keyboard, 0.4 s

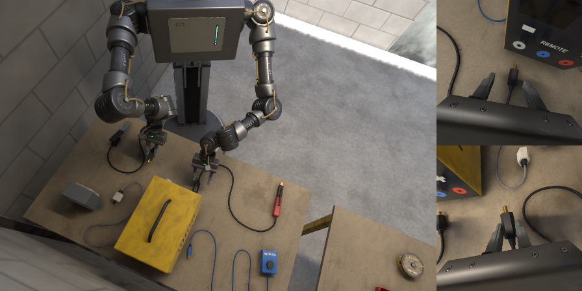R -208 1149 497, -14 85 -51, -96 1 28, 25. L 25 1155 379, -15 85 -51, -96 0 27, 59. Base. Camera 1238, 8 90 43, 100 -9 0

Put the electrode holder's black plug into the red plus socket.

R> a39 r4 w14 e1 x25 L> a13 f7 w5
